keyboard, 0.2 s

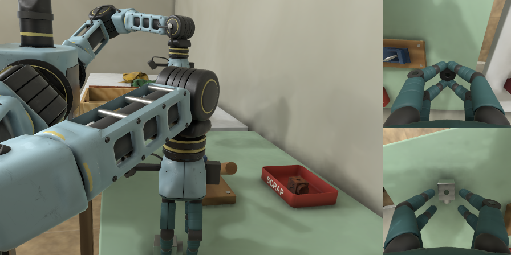R -2 291 420, 0 100 0, -6 0 100, 43, tips 19 -30 131, 19 30 131, -19 29 131, -19 -29 131. L -35 194 968, 0 100 0, -28 0 96, 0, tips 20 7 130, 19 -8 131, -19 -3 130, -19 5 130. Base. Camera 1186, 2 27 96, 100 -6 0

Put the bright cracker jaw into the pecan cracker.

R> f5 x1
